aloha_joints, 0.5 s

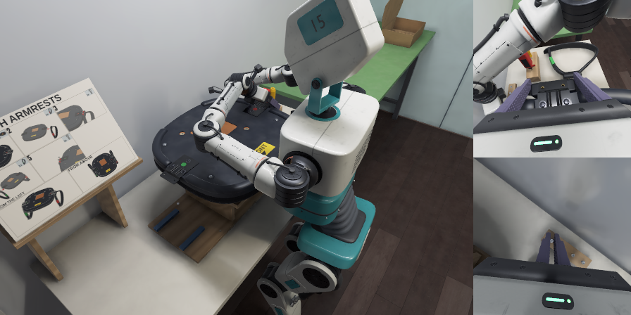R joints 86 28 -114 44 111 -51 -12, 689 -292 65, 30 12 -95, 39 -92 0, 10. L joints 91 -6 -84 74 101 -53 -17, 409 -285 290, -6 -70 -71, -100 8 0, 111. Torso joints 329. Base. Camera -170 805 1057, 42 -62 -66, -84 -54 -3
[1.588, -0.110, -1.459, 1.299, 1.771, -0.923, -0.300, 0.87, 1.507, 0.494, -1.993, 0.770, 1.933, -0.891, -0.204, 0.08, 0.329, 0.000, 0.000, 0.000]

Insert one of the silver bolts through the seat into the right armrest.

[1.590, -0.109, -1.458, 1.302, 1.770, -0.923, -0.298, 0.76, 1.735, 0.678, -1.982, 1.044, 1.956, -1.094, -0.299, 0.00, 0.329, 0.000, 0.000, 0.000]
